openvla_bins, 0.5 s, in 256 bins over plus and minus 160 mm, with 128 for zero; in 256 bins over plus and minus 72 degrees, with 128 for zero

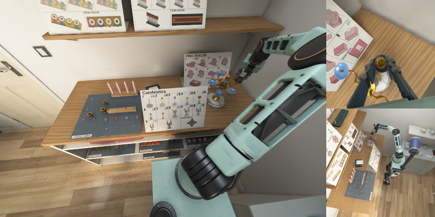R 540 -219 755, 24 23 94, 81 48 -32, 29. Base. Head -7 53. Camera 715, 0 -60 -80

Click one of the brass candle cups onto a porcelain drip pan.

128 134 135 128 128 128 35 128 128 128 128 128
